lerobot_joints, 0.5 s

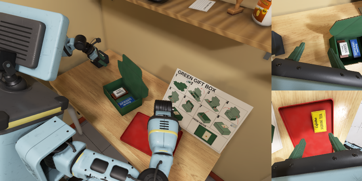R joints 108 81 -80 110 88 -90 108, 436 -454 119, 1 0 -100, -98 -19 -1, 70. L joints 108 33 -72 86 71 -66 14, 672 118 175, 47 -35 -81, -61 -79 -1, 70. Torso joints 384. Base. Camera 4 -620 902, 56 40 -72, 58 -82 0
{"right_j1.pos": 108.4, "right_j2.pos": 80.8, "right_j3.pos": -80.1, "right_j4.pos": 109.6, "right_j5.pos": 88.3, "right_j6.pos": -90.0, "right_j7.pos": 107.8, "right_grip.pos": 64, "left_j1.pos": 107.6, "left_j2.pos": 32.6, "left_j3.pos": -71.8, "left_j4.pos": 86.1, "left_j5.pos": 70.6, "left_j6.pos": -66.4, "left_j7.pos": 14.5, "left_grip.pos": 64, "t1.pos": 384.1, "forward.pos": 0.0, "left.pos": 0.0, "turn_left.pos": 0.0}

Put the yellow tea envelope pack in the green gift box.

{"right_j1.pos": 107.5, "right_j2.pos": 84.4, "right_j3.pos": -79.5, "right_j4.pos": 108.6, "right_j5.pos": 88.7, "right_j6.pos": -89.4, "right_j7.pos": 107.7, "right_grip.pos": 64, "left_j1.pos": 107.6, "left_j2.pos": 32.6, "left_j3.pos": -71.8, "left_j4.pos": 86.1, "left_j5.pos": 70.6, "left_j6.pos": -66.4, "left_j7.pos": 14.5, "left_grip.pos": 64, "t1.pos": 384.1, "forward.pos": 0.0, "left.pos": -0.1, "turn_left.pos": 0.0}
